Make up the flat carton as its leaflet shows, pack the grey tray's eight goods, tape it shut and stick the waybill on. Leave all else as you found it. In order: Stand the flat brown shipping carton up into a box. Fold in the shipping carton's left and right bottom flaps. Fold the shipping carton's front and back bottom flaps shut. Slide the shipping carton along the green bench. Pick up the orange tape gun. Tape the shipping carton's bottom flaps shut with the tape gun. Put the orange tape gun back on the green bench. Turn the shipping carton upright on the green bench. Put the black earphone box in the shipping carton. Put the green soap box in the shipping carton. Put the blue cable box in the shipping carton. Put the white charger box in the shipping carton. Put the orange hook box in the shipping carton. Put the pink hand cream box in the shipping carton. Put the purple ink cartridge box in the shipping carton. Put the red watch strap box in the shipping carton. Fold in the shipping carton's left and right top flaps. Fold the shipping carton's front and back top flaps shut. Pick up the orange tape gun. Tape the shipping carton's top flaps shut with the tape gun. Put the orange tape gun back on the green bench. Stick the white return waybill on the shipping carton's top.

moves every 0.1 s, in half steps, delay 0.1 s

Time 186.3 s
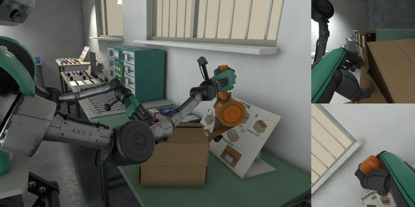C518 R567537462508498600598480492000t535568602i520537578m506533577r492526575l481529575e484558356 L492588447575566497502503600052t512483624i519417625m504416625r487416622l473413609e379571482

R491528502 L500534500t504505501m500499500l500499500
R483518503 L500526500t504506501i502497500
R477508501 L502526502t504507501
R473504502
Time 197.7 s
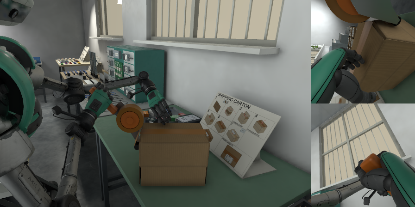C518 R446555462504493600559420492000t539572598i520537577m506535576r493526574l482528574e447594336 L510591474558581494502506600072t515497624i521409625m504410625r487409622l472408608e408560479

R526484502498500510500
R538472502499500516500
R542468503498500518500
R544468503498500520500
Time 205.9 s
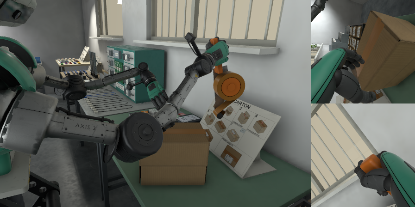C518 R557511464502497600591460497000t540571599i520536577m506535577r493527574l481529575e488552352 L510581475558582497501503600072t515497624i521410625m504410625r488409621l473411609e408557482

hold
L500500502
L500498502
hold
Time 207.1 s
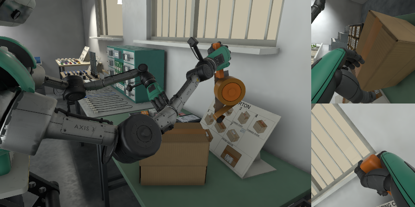C518 R559517464503497600593463496000t540571599i520536577m506535577r493527574l481529575e488553353 L510583475558582497501503600072t515497624i521410625m504410625r488409621l473411609e407557481

R520540500498502510500 L500518500
R518540500498500510500 L498518500
R516538499498500508500 L498516498
R513538499497500505500 L498516498
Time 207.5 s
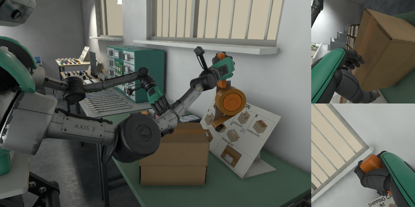C518 R564526464504497600596471496000t540571599i520536577m506535577r493527574l481529575e487553354 L510587475558582497501503600072t515497624i521410625m504410625r488409621l473411609e407559481

R506536499497500503500 L498516500
R504536499498500502500 L498516500
R498534500498500502500 L498514500
R496534499 L498516500
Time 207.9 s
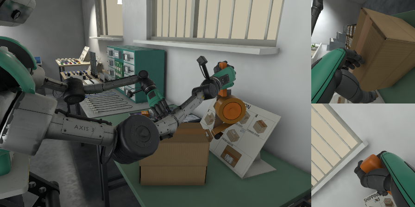C518 R566535464503498600596474496000t540571599i520536577m506535577r493527574l481529575e487555354 L510590475558582497501503600072t515497624i520409625m504410625r488409621l473411609e407560480

R496532499 L500520500i502501501
R496532501498500502500 L502522500
R489522502 L502524500
R481512504 L502524500503500503500i503504501
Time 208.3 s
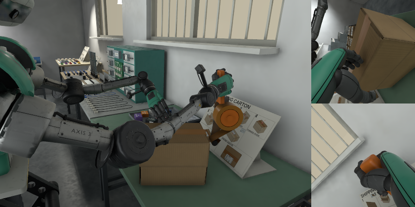C518 R564542463504498600597475496000t540571599i520536577m506535577r493527574l481529575e485558355 L510591475558581495501505600073t515497624i518406625m504410625r488409621l473411609e407561480

R475504503500500500500 Li504506501
R471500502
R471500500 Li505507501
R469498502 Li506508501
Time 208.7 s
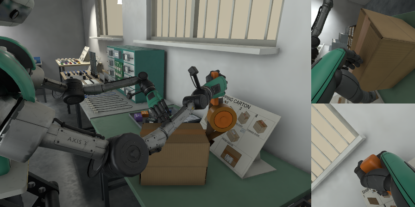C518 R558543463504497600597475496000t540571599i520536577m506535577r493527574l481529575e481564354 L510591475558581494502506600073t515497624i517406625m504410625r488409621l473411609e407561479

R469500504
R469498504 Li506509501
R471498504499500504500e485516495 Li506509502
R476494505 Li506509502
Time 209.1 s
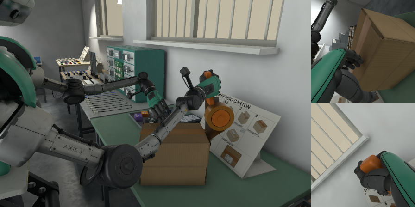C518 R552543463504498600596471496000t539570599i519536578m506535577r492527575l481529576e477570353 L510591474558581494502506600073t515497624i518408625m504410625r488409621l473411609e407561479

R482488506501500506500 Li507509502
R484486507499500506500 Li507510501
R483482505499500506500
R483482505499502506500r500502495 Li507510501
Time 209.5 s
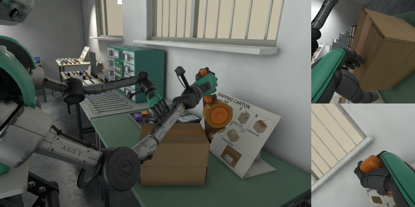C518 R549540463503498600594466497000t539570599i519536578m506535577r492528575l481529576e476571352 L510591474559581494502507600072t515497624i520408625m504410625r488409621l473411609e407560479

R480478506499502506500t499518482 Li507510501
R478476506501500504500
R478476506501500504500
R478478506499502504500
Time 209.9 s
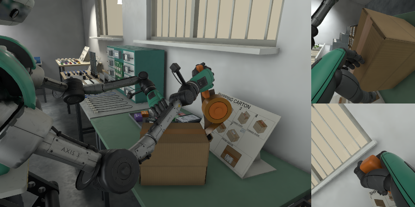C518 R545536463503497600592461497000t540570599i519536578m506535577r492528575l481529576e475572351 L510591474559581494501507600072t515497624i521410626m504410625r488409621l473411609e407560479

R476480505499502504500
R474488505499500504500
R472492506499500504500
R472496506499502504500 Li506509500
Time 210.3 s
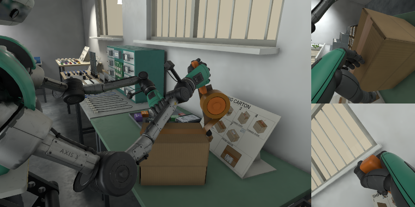C518 R540532462502497600589455497000t540570599i519536578m506535577r492528575l481529576e474573351 L510591474559581494501507600072t515497624i521410626m504410625r488409621l473411609e407560479

R474500507500502502500
R476502507500500500500
R474504507500500500500 Li506507501
R476506505498500500500
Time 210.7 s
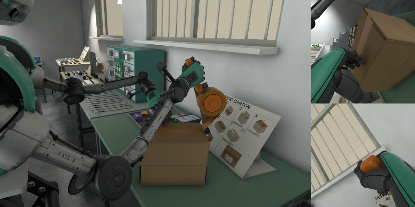C518 R535531463502497600586450496000t540570599i519536578m506535577r492528575l481530576e472576351 L510591474559581494501507600071t515497624i521412625m504410625r488409621l473411609e407560479

R483504504498500502500 Li506506501
R487504505500502502500
R480504506 Li506505501
R472504504499500506500
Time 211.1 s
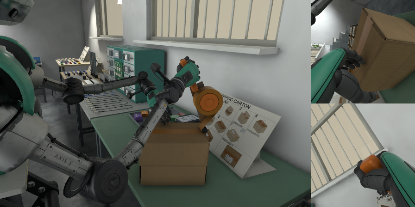C518 R530530463503497600584446496000t540570599i519536578m506535577r492528575l481529576e469578351 L510590474559581494501506600071t515497624i521412625m504410625r488409621l473411609e407560479

R467506503
R467506503 Li507505501
R467504503501500506500
R472504504 Li507504501
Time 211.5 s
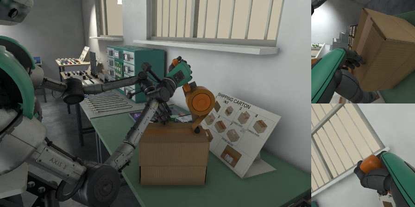C518 R523530463503497600585447496000t540570599i519536578m506535577r493528575l481529576e464582351 L510590474559581494501506600071t515497624i521411626m504410625r488409621l473411609e407560479

R485506505
hold
Li507504500
Li507503500
hold
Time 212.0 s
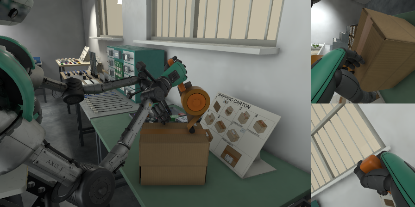C518 R519530463503498600585448496000t540570599i519536578m506535577r493528575l481529576e461583352 L510590474559581494501506600071t515497624i521411626m504410625r488409621l473411609e407560479

Re508500493
R505508503e520494484
R505508503e525492481
Re527488479 Li507503501
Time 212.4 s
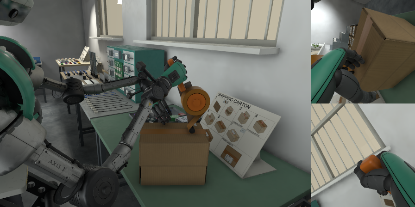C518 R519530463503498600585448496000t541570599i519536578m506535577r493528575l481529576e464583350 L510591474559581494501506600072t515497624i521410625m504410625r488409621l473411609e407561479

R505510503e529486478
R507510504e534482476
R507512504e536476475
Re541470472
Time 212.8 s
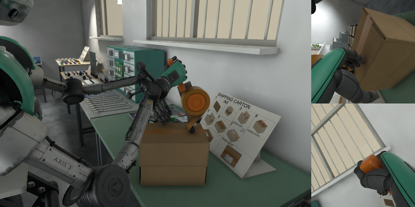C518 R519530463503497600585447496000t541570599i519536578m506535577r493528575l481529576e471579345 L510591474559581495501506600072t515497624i521410625m504410625r488409621l473411609e407561479

R509514504499500506500e543464472
R502516502499500504500e532472476
R479520502500500498500e503500486 L500528502
R454522503501498494500e481524494
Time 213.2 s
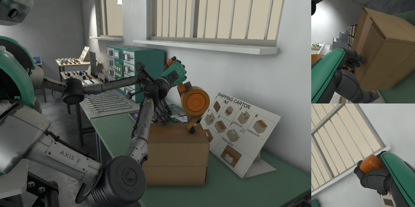C518 R518530463503498600584446496000t541570599i520536578m506535577r493528575l481529576e480572339 L510591474559581495500506600072t515497624i521409625m504410625r488409621l473411609e407561479

R442524504501498494500e472532496
R440524504501500494500e472528498
R442524504503500497500e472526498 Li507505500
R442522504503498497500e474526499 Li507506500
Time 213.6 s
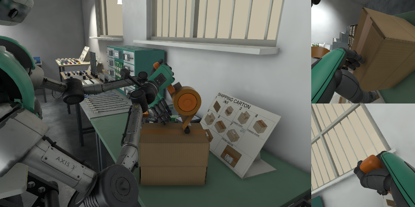C518 R506532462503498600579438496000t541570599i520536578m506535577r493528575l481530576e476576337 L510591474559581494501506600072t515497624i521409625m504410625r488409621l473411609e407561479

R440522506503498497500e474526499
R440522506501498496500e473524500 Li507506501
R440522506501498496500e473522500
R440522504503498497500e473520500
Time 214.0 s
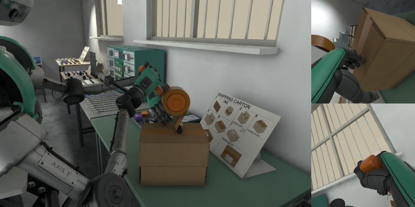C518 R491535462502497600572430497000t541570599i520536578m506535577r493528575l481530576e472580336 L510591474559581494501507600072t515497624i521409625m504410625r488409621l473411609e407561479

R440522504502500498500e475518501
R440522504500500498500e475518501 Li507507501
R442524504500498498500e475518501
R442526504501498496500e475516501
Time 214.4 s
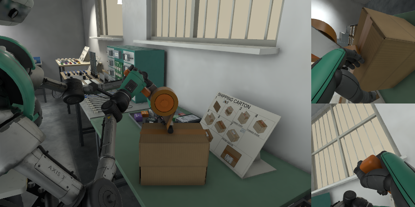C518 R478538462502497600565425496000t541570599i520536578m506535577r492528575l481530576e468584336 L510591474559581494501506600072t515497624i521409625m504410625r488409621l473411609e407561479

R442526504500498498500e475516501 Li507507502
R440524506500498498500e477514503
R440524506500498498500e476514505
R442524504500498498500e476514505 Li507507501
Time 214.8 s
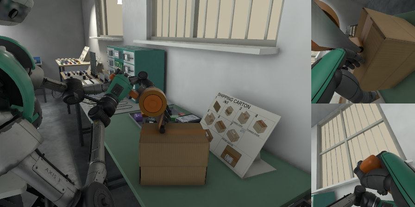C518 R464541462501496600558419496000t541570599i520536578m506535577r492528575l481530576e464586336 L510590474559581494501507600072t515497624i521409626m504410625r488409621l473410609e407561479

R442524504500498498500e476514505
R442524504500500498500e476512507 Li507507500
R440524504500500498500
R442524504500498498500
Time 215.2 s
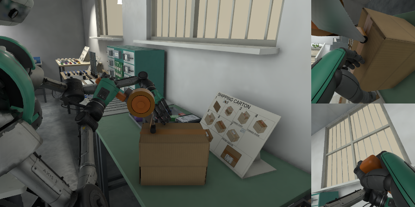C518 R451545462502496600552414496000t541570599i520536578m506535577r492528575l481530576e461588336 L510591474559581494501507600072t515497624i521409626m504410625r488409621l473410609e407561479

R452522504500498500500
R464520505500498500500 Li507507500
R472518504500498502500
R477514503499498504500
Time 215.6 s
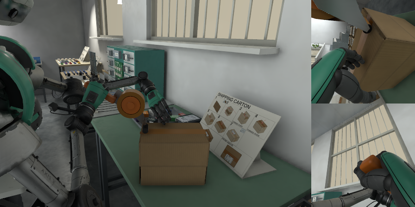C518 R441548462501496600546411496000t541570599i520536578m506535577r492528575l481530576e458589337 L510591474559581494501507600072t515497624i521410625m504410625r488409621l473410609e407561479

R479512504499500504500
R481510504501500504500 Li506506501
R483508504501498504500
R483506504499498504500
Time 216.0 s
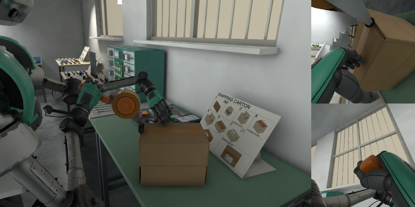C518 R436549462500495600544410496000t541570599i520536578m506535577r492528575l481530576e456590338 L510591474559581494501506600071t515497624i521410625m504410625r488409621l473410609e407561479

R487514503500500502500 Li506506502
R491516502500500498500
R495522503
R497524503499500496500
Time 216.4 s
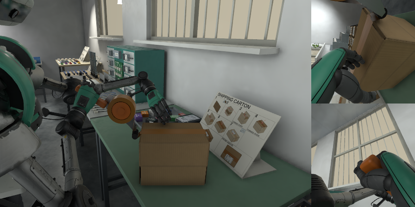C518 R433552462500495600545411495000t541570599i519536578m506535577r493527575l481529575e455591339 L510590474559581494501507600072t515497624i521410626m504410625r488409621l473410609e407561479

R499524504499500494500
R503522503498500491500
R514514503 Li507506500
R524506503
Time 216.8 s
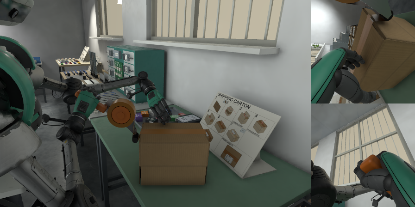C518 R432557462500495600542410495000t541570599i519536578m506535577r493527575l481529575e455590339 L510590474559581494501507600072t515497624i521410626m504410625r488409621l473410609e407561479

R528498502
R524496501
R518496502
R512500502
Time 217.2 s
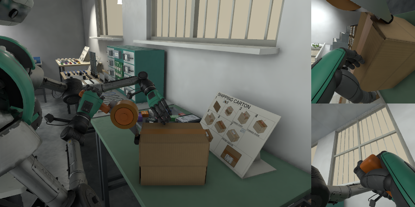C518 R436556462500494600543410495000t541570599i520536578m506534577r493527576l482528575e457590338 L510591474559581494501507600072t515497624i521410625m504410625r488409621l473410609e407561479

hold
Rt497518483
R506502501
R512506502t496518483r500501495 Li506505500
R518510504
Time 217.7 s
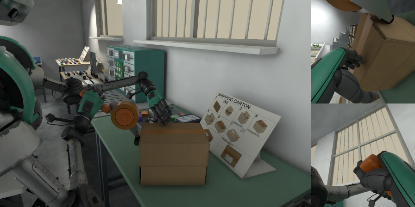C518 R437556462500495600543410495000t541570599i520536577m506534577r492528576l482528575e458590338 L510591474559581494501507600072t515497624i521410625m504410625r488409621l473410609e407561479

R516518503r500502495
R514518501499498496500
R522502501497498503500 Li506506501
R534484503498498510500
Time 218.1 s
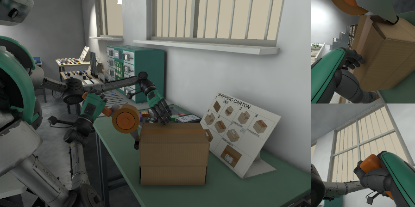C518 R439559462501494600544410495000t540570599i520536577m506534577r493529576l482528574e458589337 L510591474559581494501507600072t515497624i521410625m504410625r488409621l473410609e407561479

R540474504497498514500 Li506506502
R542472503497498516500
R542472503499498516500
R542472503499500514500
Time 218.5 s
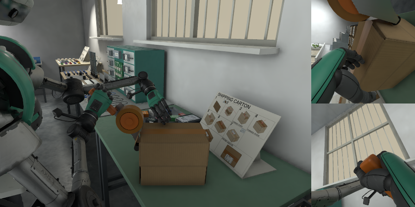C518 R446555462501495600556417496000t540570599i520536577m506534577r493530576l482528574e458590336 L510590474559581494501507600072t515497624i521410626m504410625r488409621l473410609e407561479

R542470503499500516500
R540470502499498516500
R540472502497498516500
R536474502498498512500 Li507505500
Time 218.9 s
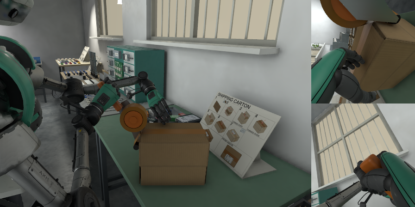C518 R455549462502495600569427495000t540570599i520536577m506534577r493530576l482528574e456590337 L510590474559581494501507600072t515497624i521410626m504410625r488409621l473410609e407561479

R522486503499500506500
R510496502
hold
hold
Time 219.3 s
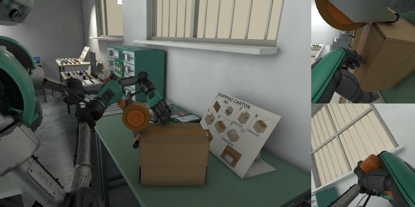C518 R459546462503496600575434495000t540570599i520536577m506534577r493530576l482528574e456590337 L510591474559581494501507600072t515497624i521410625m504410625r488409621l473410609e407561479

R477494501 L495486503507498506500t500496500i503507500m500504500r500504500l500503500
R451486500 L491448506505494505500t500495500i501507500m500505500r500505500l500504500e488480520
R440468495499498494500 L484436509498484502500t500495500i497506500m500505500r500505500l499503500
R446446486498498491500 L471452510489474502500t500495500i497506500m500505500r500505500l499499499
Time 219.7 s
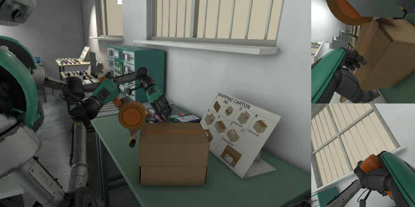C518 R453544462502496600574433495000t540570599i520536577m506534577r493530576l482528574e454591338 L509584475557582497497506600063t515493624i523416625m504414625r488413621l474416611e406559481

R480430479492498490500 L465472509483468503500t500496500m500505500r500505500l499497498
R522426474486496487500e543482499 L467480509483468504500t500496500i500505500m500505500r500505500
R564442471479492483500e591458476 L471486510483470504500t500496500i500505500m500505500r500505500l499492498
R593464469471490482500e623432451 L473488513483470504500t500496500i500505500m500505500r500505500
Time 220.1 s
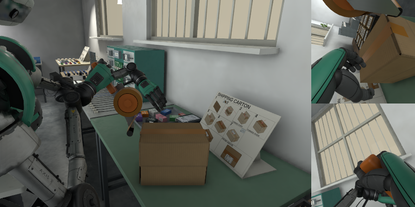C518 R452530458500502600570428502000t540570599i520536577m506534577r493530576l482528574e455590340 L502578478555583500474517595052t515488624i521423625m504420625r488419621l474417611e395561485

R604482463465490480500e630408426 L473486513483468503500t500496500i500505500m500505500r500505500
R602494454465492480500e618392408 L471486510483468503500t500496500i500505500m500505500r500505500
R593500446465494480500e594382395 L467486509483470503500t500496500i500505500m500505500r500505500
R588508441463494482500e568376392 L467486511483472503500t500496500i500505500m500505500r500505500
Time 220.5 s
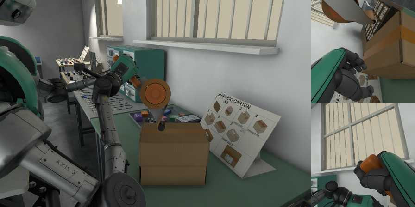C518 R473528450494525597560423523000t540570599i520536577m506534577r493530576l482528574e480573326 L496575480553585502452528583040t515483624i521429625m504427625r488426621l472410609e384562488

R583514436463494482500e544374389 L469484512483470503500t499496500i500505500m500505500r500505500
R578522431463494482500e523374392 L471488510483470504500t499496500i500505500m500505500r500505500
R572526423463496482500e503376398 L471486512485470505500t500496500i500505500m500505500r500505500
R566530420465496482500e487382409 L471486512485470503500t500496500i500505500m500505500r500505500
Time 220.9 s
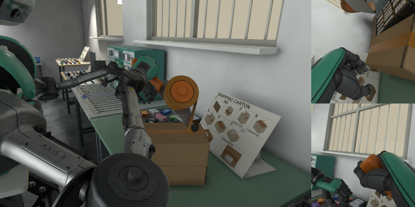C518 R490533436494549587548425546000t540570599i520536577m506534577r493530576l482528575e489549303 L489572483550586503434536566029t515478624i521436625m504433625r488432621l472410609e373561489

R556534418465496482500e473394417 L469486510483470503500t500496500i500505500m500505500r500505500
R550534419466498485500e466406431 L469486512483472503500t500496500i500505500m500505500r500505500
R541534423468500485500 L473488513485474503500t500495500i500505500m500505500r500505500
R536532428470500486500 L475490511487474503500t500495500i500505500m500505500r500505500e460466508
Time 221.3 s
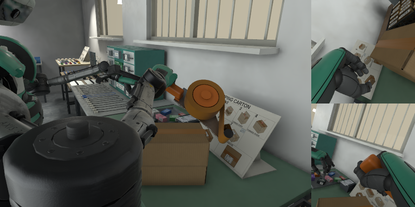C518 R502541418497568573540434563000t540570599i520536577m506534577r493530576l482528575e484528285 L483569486548588504421541546018t515474625i521442626m504439625r488439622l472410609e362556491

R533532429470498486500 L475488511487474503500t500495500i500506500m500505500r500505500
R534536425466498487500 L473486511485474503500t500496500i500506500m500506500r500505500
R531538421464498486500 L471486510485472503500t500495500m500506500r500505500
R529540414462498486500 L471486512485470503500t500495500r500505500
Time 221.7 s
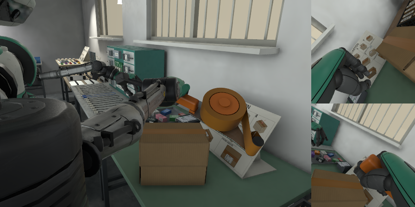C518 R510550401503582557536446576000t540570599i520536577m506534577r493530576l482528575e476520275 L477567488545589503413543525005t515468625i521448626m504446626r488445622l472410609e353548492

R531538413462500486500 L469486512483470504500t500495500
R534534415460502487500 L469486510483470504500t500495500e468464495
R531528429466502489500 L476488509485474503500t500495500e480506490
R519512461479500492500 L486494509t500495500e488518491
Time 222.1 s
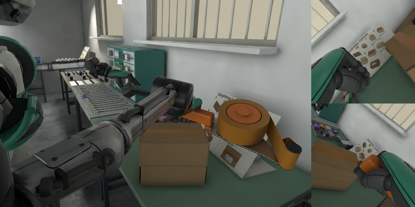C518 R517559382509593534533465587000t540570599i520536577m506534577r493530576l482528575e468523269 L471564490543590502410543500000t515462625i521450626m504449626r488449622l472410609e345538492

L495500505498496502500t500496498i500502499m500501499e498506498
Lt501488495i499507497m500503498e500494502
hold
Lt501497499i500503499m500501500
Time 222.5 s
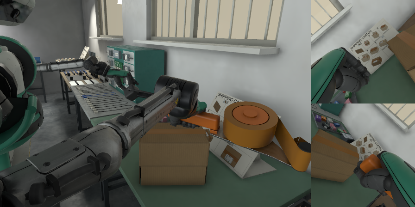C518 R518561379510595530532469589000t540570599i520536577m506534577r493530576l482528575e467524268 L470564491542591502409542495000t515458624i521449626m504451624r488449622l472410609e344539491

B500501500
R498496500497500497500 B501505500
B502512500
R499496504 B502519500
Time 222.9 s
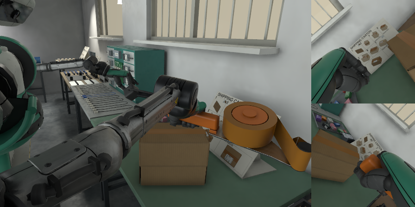C518 R518561379510595530533469589000t540570599i520536577m506534577r493530576l482528575e467524269 L470563491542591502409542496000t515459624i521449626m504451625r488449622l472410609e344539492

B503526500
B504532500
R497496503497500495500 B505539500
L498500502 B505544500
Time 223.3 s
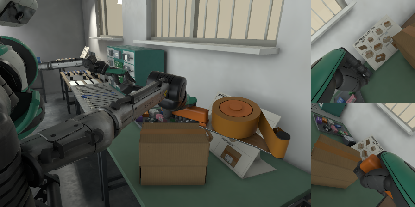C518 R514561391510595529533469589000t540570599i520536577m506534577r493530576l482528575e463524279 L465563503542591502409542496000t515459624i521449626m504451625r488449622l472410609e340539502

B506549500
B507553500
B507557500
B507560500
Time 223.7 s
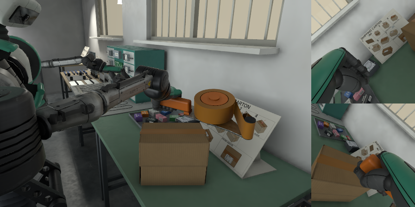C518 R506561412510595529533469589000t540570599i520536577m506534577r493530576l482528575e456524298 L458563524542591502409542496000t515459624i521449626m504451625r488449622l472410609e332539522

B508562500
Lt500497499i500503499 B508563500
B508563500
B508562500
